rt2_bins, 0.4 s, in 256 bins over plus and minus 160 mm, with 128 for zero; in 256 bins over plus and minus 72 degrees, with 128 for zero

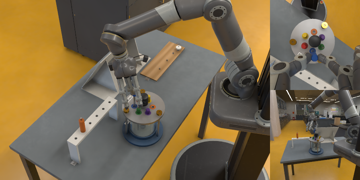R 505 135 298, -29 3 -96, -17 98 8, 12, tips 0 -20 175, 30 105 172, 0 15 177, -30 95 176. Base. Camera 291 1197 1431, 13 -67 -73, -98 -19 0

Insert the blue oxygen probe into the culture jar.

0 128 129 80 128 128 128 255 128 128 128 128 128 128 128 128 128 128 128 128 128 128 128
